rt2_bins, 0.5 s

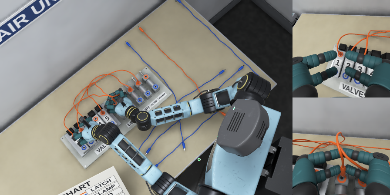R 637 -92 106, 92 -27 -29, -28 -96 0, 0, tips 19 -3 107, 19 6 109, -19 14 108, -19 -7 107. L 675 110 151, 72 6 -69, -13 -97 -22, 13, tips 19 15 109, 19 -15 109, -19 -15 109, -19 15 109. Base. Camera 191 324 1703, 17 -28 -94, -92 -40 -4

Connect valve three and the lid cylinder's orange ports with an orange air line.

0 128 129 118 126 126 128 255 128 128 128 128 128 128 128 128 128 128 128 128 128 128 128 128 128 128 225 128 128 128 128 128 128 128 128 128 128 128 128 128 128 128
